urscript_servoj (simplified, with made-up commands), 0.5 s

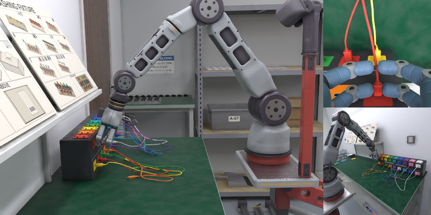R joints -7 28 107 -5 25 -78, 895 70 111, 34 1 -94, 0 100 1, 4, tips 18 -11 129, 18 9 128, -18 14 130, -18 -13 130. Torso joints 403. Base. Camera 656 1373 476, 2 -99 -17, -100 -1 -2
servoj([-0.1287, 0.4949, 1.8705, -0.0881, 0.4294, -1.3671])
rq_move(247)
set_thumb([0.018, -0.011, 0.129])
set_index([0.018, 0.009, 0.128])
set_middle([-0.018, 0.014, 0.130])
set_ring([-0.018, -0.013, 0.130])
set_torso([0.403])
set_base([0.000, 0.000, 0.0000])

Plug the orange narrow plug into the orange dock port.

servoj([-0.1338, 0.4431, 1.9143, -0.0811, 0.4446, -1.3734])
rq_move(198)
set_thumb([0.018, -0.022, 0.131])
set_index([0.018, 0.023, 0.130])
set_middle([-0.018, 0.023, 0.131])
set_ring([-0.018, -0.022, 0.130])
